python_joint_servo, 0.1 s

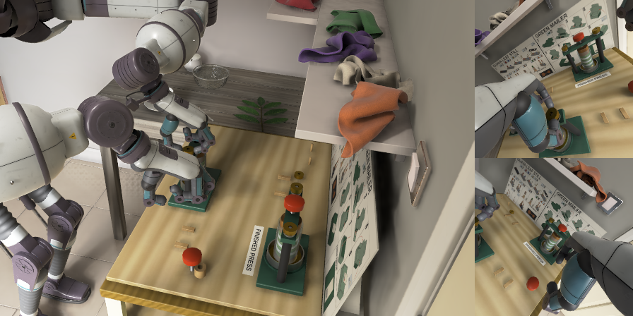R joints 104 70 -77 119 69 -60 32, 687 -276 231, 2 1 -100, 93 37 2, 29, tips 24 24 134, 25 92 135, 8 54 93. L joints 115 26 -95 122 51 -101 110, 624 -36 190, 1 2 -100, -96 -29 -2, 14, tips 24 -34 133, 27 -81 135, 9 -55 87. Torso joints 454. Base. Camera 936 -907 841, -16 80 -58, 97 24 6
right.servo_j([1.819, 1.217, -1.346, 2.075, 1.197, -1.044, 0.552])
right.gripper.move(0.029)
right.move_thumb(0.024, 0.024, 0.134)
right.move_index(0.025, 0.092, 0.135)
right.move_middle(0.008, 0.054, 0.093)
left.servo_j([2.001, 0.454, -1.657, 2.124, 0.891, -1.762, 1.921])
left.gripper.move(0.014)
left.move_thumb(0.024, -0.034, 0.133)
left.move_index(0.027, -0.081, 0.135)
left.move_middle(0.009, -0.055, 0.087)
torso.move(0.454)
base.move(0.000, 0.000, 0.000)

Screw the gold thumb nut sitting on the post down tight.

left.gripper.move(0.000)
left.move_thumb(0.025, -0.044, 0.131)
left.move_index(0.027, -0.070, 0.132)
left.move_middle(0.009, -0.055, 0.086)
